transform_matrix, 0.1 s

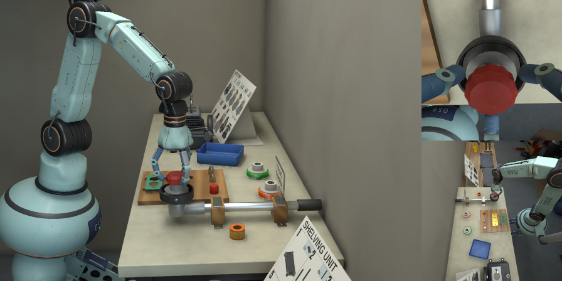R 327 -209 141, -1 0 -100, -47 -88 0, 64, tips 0 -40 146, 35 20 147, -35 20 146. Base. Camera 452 -1462 673, -2 95 -32, 100 2 -1
matrix: 0.884 -0.467 -0.006 0.327 -0.467 -0.884 0.004 -0.209 -0.007 0.000 -1.000 0.141; gripper: 0.064; thumb: 0.000 -0.040 0.146; index: 0.035 0.020 0.147; middle: -0.035 0.020 0.146
base: 0.000 0.000 0.000

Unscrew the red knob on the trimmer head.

matrix: 0.576 -0.817 -0.005 0.327 -0.817 -0.576 -0.002 -0.209 -0.001 0.006 -1.000 0.141
